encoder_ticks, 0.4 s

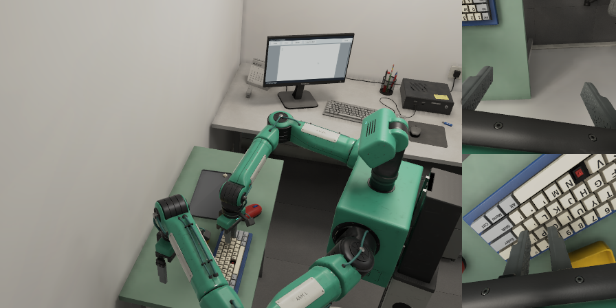R joints 93 7 -101 96 -89 79 -80, 500 87 70, 0 1 -100, 20 98 0, 22. L joints 111 70 -94 105 101 -104 36, 520 430 273, 0 0 -100, 0 100 0, 110. Torso joints 576. Base. Camera 34 1175 1317, 32 -74 -59, -90 -43 4
3102,2127,898,3143,1040,2943,1142,22,3316,2848,980,3239,3201,865,2452,110,576,0,0,2048

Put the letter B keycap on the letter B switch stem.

3107,2283,886,3156,1041,2942,1341,22,3316,2849,980,3239,3201,865,2451,110,576,0,0,2048
